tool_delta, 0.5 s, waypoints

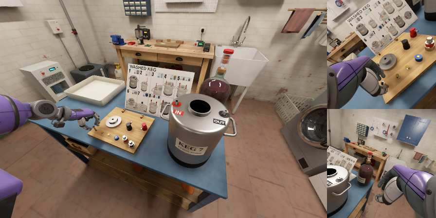R 405 131 138, -25 93 27, 21 -21 95, 20, tips 15 29 125, 24 64 125, 6 64 125, -10 40 66. L -379 463 370, 0 100 0, -50 0 -87, 23, tips 15 -28 125, 24 -66 126, 6 -66 125, -10 -40 66. Base. Head 18 43. Camera 523, 0 68 74, 100 0 0

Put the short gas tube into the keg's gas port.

R500500500500500500499t500500500i500500500m500500500r500500500 L499500512500500500495t500496500i500504500m500503500r500500500 B500500500
